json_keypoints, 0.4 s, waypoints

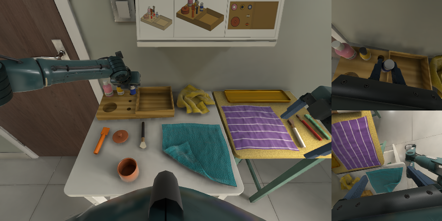R 348 -354 206, 9 17 -98, -100 0 -9, 110. L 687 158 117, 63 -2 -78, -2 -100 1, 26. Base. Head 0 46. Camera 110 0 537, 70 0 -72, 0 -100 0
{"right": {"points": [337.5, -374.4, 323.8, 412.6, -353.9, 211.7, 283.1, -354.1, 200.3]}, "left": {"points": [611.3, 161.1, 210.3, 686.5, 135.5, 117.5, 687.6, 181.2, 117.0]}, "base": [0.0, 0.0, 0.000], "head": [0.000, 0.798]}

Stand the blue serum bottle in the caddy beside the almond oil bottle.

{"right": {"points": [337.8, -374.7, 323.6, 412.8, -354.1, 211.5, 283.3, -354.3, 200.1]}, "left": {"points": [647.7, 173.8, 191.4, 725.8, 157.3, 99.7, 723.6, 197.0, 99.2]}, "head": [0.000, 0.797]}
